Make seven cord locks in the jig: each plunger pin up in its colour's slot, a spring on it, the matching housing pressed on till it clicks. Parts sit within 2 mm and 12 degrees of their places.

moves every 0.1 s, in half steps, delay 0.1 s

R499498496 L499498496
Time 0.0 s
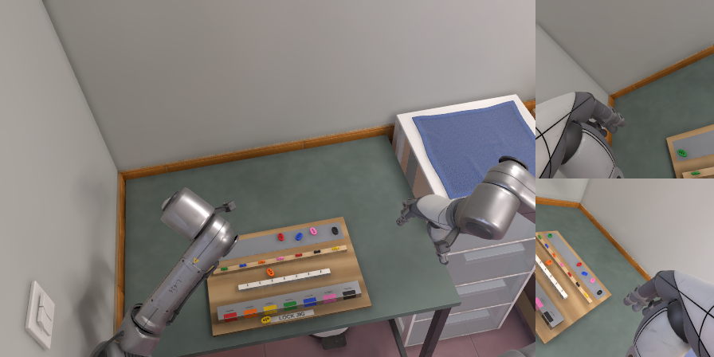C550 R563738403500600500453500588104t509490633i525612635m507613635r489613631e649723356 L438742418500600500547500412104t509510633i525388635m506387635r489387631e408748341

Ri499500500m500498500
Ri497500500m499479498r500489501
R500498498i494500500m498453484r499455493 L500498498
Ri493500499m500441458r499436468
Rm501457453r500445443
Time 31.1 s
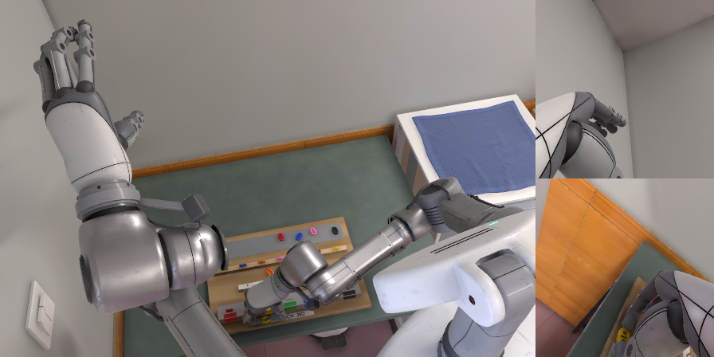C550 R475804392500600500402500479008t517533622i518567623m507547577r489544569e581743429 L446595370496517598537592486104t509510633i525388635m506387635r489387631e441685356

R501494498t500504499m500500497r500500497
R501492498t500502500i500498500m500500497r500500497
R501490498t500502500m500501498r500501498
R501486498
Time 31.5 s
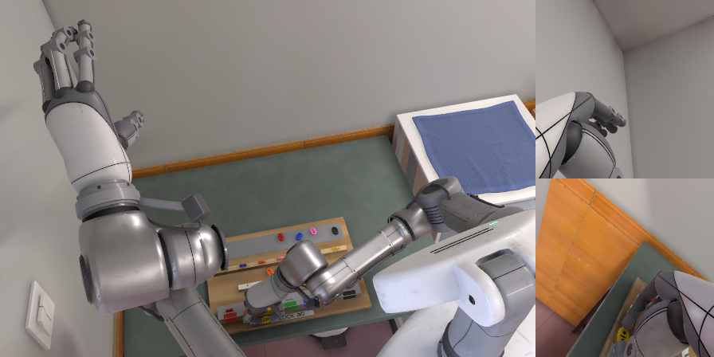C550 R475803392500600500402500479007t517534622i518567624m507547573r489544565e581743429 L446595370496517598537592486104t509510633i525388635m506387635r489387631e441685356

R501476498t500503499i501497499
R501468498t500503499m500500501r500500501
R500466500t500503499
R501470503498504499500
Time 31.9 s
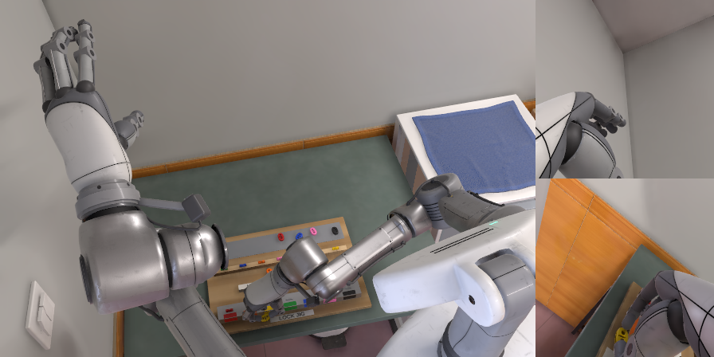C550 R475798392500600500402500479007t517534622i519567624m507548573r489545565e581740431 L446595370496517598537592486104t509510633i525388635m506387635r489387631e441685356

R498480510498516499500
R495490522500532500500
R490496539502554501500
R489498554502574501500e497550455
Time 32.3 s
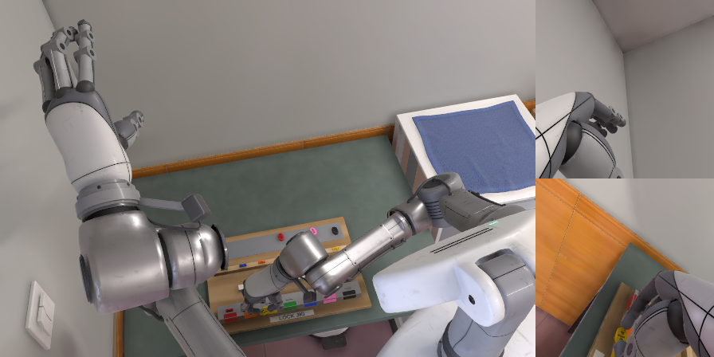C550 R474794396500600499400500496007t517534622i519567624m507548573r489545565e582744428 L446595370496517598537592486104t509510633i525388635m506387635r489387631e441685356

R486500561500584500500
R485500563503588499500t500503499
R486500566503590499500t500504499i500496498m500500499r500500499
R484498565503588499500t500504499i500495498e443536449
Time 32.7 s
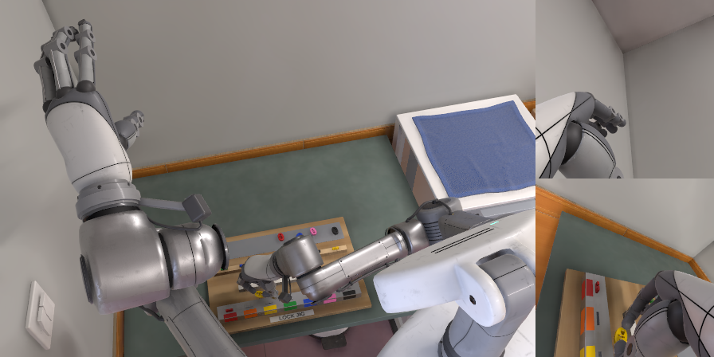C550 R471794409500600499415501553007t517534622i519567624m507548573r489545565e577755417 L446595370496517598537592486104t509510633i525388635m506387635r489387631e441685356

R484500565503588499500t500505499m500500498r500501498e433526453
R485498563504588500500t500505499m500500498r500501498e424516454
R487498559504586500500t500505498r500501498e420508457
R489498554503576499500t500505498m500500498
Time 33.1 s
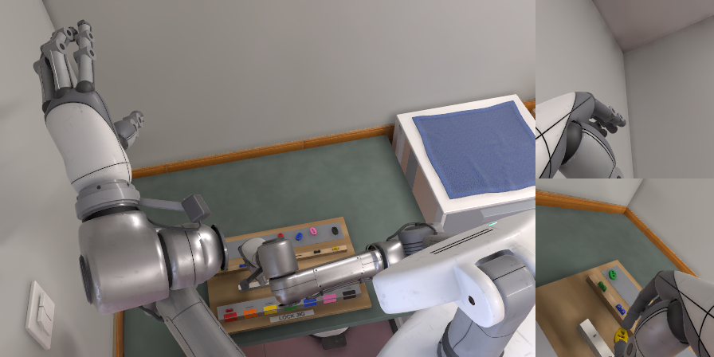C550 R468794425499600499470501595007t517534622i518567624m507548571r489546563e563759407 L446595370496517598537592486104t509510633i525388635m506387635r489387631e441685356

R492502540503556499500
R495502524503534499500
R498508510503516499500t500505499
R501510503t500503499i501496499m500500501
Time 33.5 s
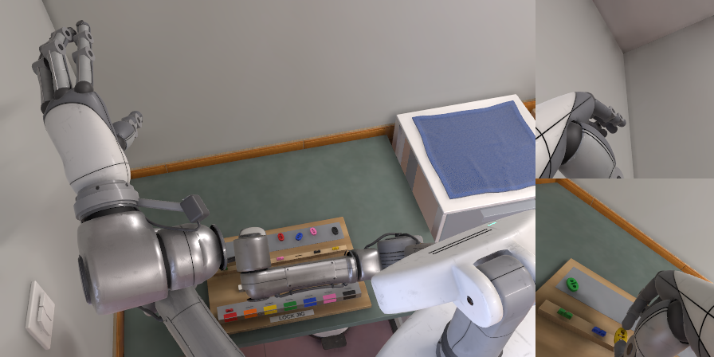C550 R466795431500600499498501600007t517534622i518567624m507548569r489546562e555759403 L446595370496517598537592486104t509510633i525388635m506387635r489387631e441685356

R502508501t499503499i500497499m500500502r500499501
Rt499503499m500500503r500499502
R501500498t499503499
Rt499503499m500500502r500500502
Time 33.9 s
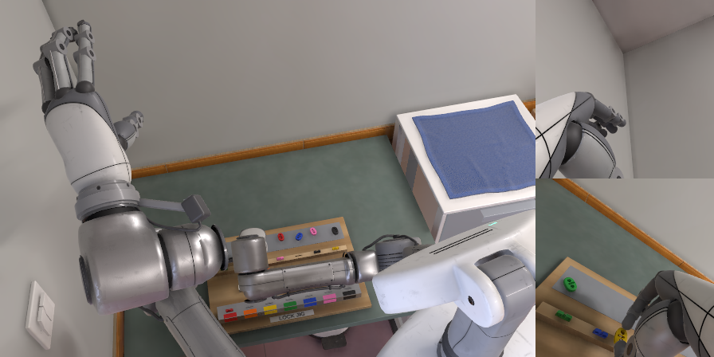C550 R466797431500600500499500600007t517534622i518567624m507548572r489545564e555759403 L446595370496517598537592486104t509510633i525388635m506387635r489387631e441685356

Rt499503499
Rt499503499
Rt499503499i501497499
Rt499503499
R503498499t499503499
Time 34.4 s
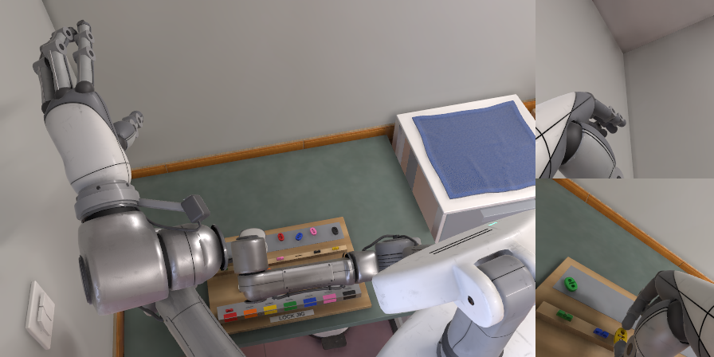C550 R466797431500600500498500600007t517534622i519567624m507547573r489545565e555759403 L446595370496517598537592486104t509510633i525388635m506387635r489387631e441685356

Rt499503499
Rt499503499
Rt499503499
Rt499503499
Rt499503499
R504502500t499503499
R504506500t499503499
R504508500t499503499
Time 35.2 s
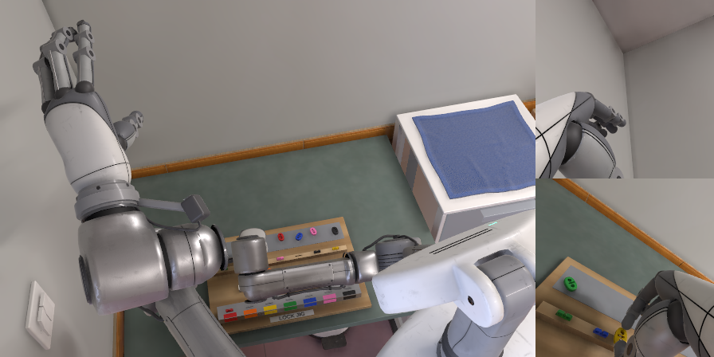C550 R467797431500600500498500600007t517534622i519567624m507548573r489545565e555759403 L446595370496517598537592486104t509510633i525388635m506387635r489387631e441685356

R503506499t499503499
R503506499t499503499
R501504498t499503499
R501504498t499503499
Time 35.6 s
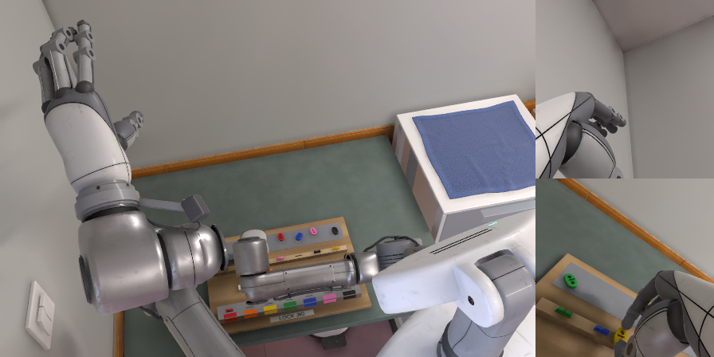C550 R467799431500600500499500600007t517534622i519567624m507548573r489545565e555759402 L446595370496517598537592486104t509510633i525388635m506387635r489387631e441685356

Rt499503499
Rt499503499
Rt499503499
R503500499t499503499
Rt499503499
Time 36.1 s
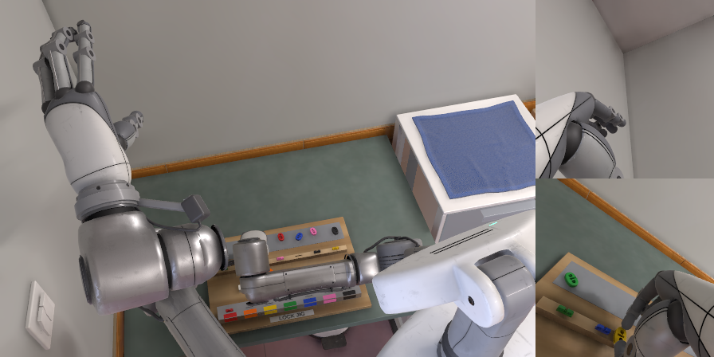C550 R467799431500600500498500600007t517534622i519567624m507548573r489545565e555759402 L446595370496517598537592486104t509510633i525388635m506387635r489387631e441685356

Rt499503499
Rt500502500i500498500
Rt500501500i500500501
Rt500499500i500501500
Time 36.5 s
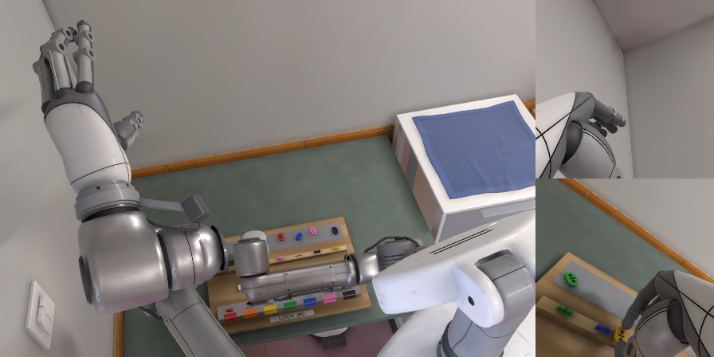C550 R467800431500600500498500600007t517534622i519567624m507548573r489545565e555759402 L446595370496517598537592486104t509510633i525388635m506387635r489387631e441685356

hold
Rt500498500i500502500
Rt500498500i500502500
Rt499495500i499505500
